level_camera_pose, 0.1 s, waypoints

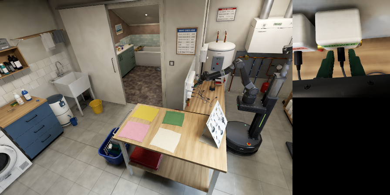R 596 1073 1777, -51 84 21, 38 0 92, 27. Base. Camera 1252, -5 56 83, 100 9 0
R649768694449584521538500592027 B500500500

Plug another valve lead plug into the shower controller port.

R652764693449584521538500593027
